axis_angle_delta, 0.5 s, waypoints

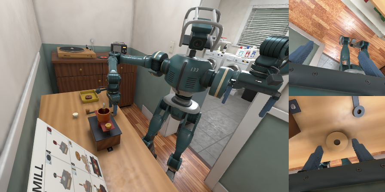R 423 -287 40, -1 -1 -100, -41 -91 1, 71. L 357 312 316, 0 0 -100, 0 -100 0, 110. Base. Camera 913 220 529, -76 -45 -47, -56 82 13

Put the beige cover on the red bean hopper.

right position: 0.0 -0.1 -2.2
left position: 0.0 0.0 0.0
base: 0.0 0.0 0.0
